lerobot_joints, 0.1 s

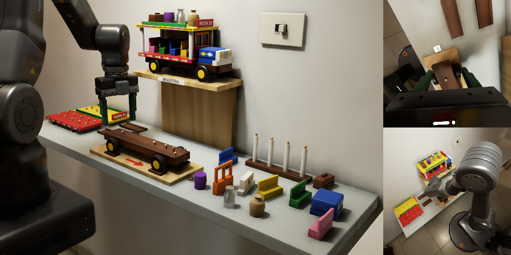R joints -26 30 106 -1 44 -48, 433 110 894, 0 -1 -100, 96 -27 0, 74. Torso joints 433. Base. Camera -253 -732 1222, 73 61 -32, 64 -77 1
{"j1.pos": -26.4, "j2.pos": 29.8, "j3.pos": 106.5, "j4.pos": -0.9, "j5.pos": 44.1, "j6.pos": -47.6, "grip.pos": 67, "t1.pos": 433.2, "forward.pos": 0.0, "left.pos": 0.0, "turn_left.pos": 0.0}

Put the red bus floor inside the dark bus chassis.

{"j1.pos": -32.7, "j2.pos": 32.8, "j3.pos": 101.8, "j4.pos": 0.1, "j5.pos": 45.5, "j6.pos": -35.0, "grip.pos": 67, "t1.pos": 433.3, "forward.pos": 0.1, "left.pos": -0.1, "turn_left.pos": 0.0}
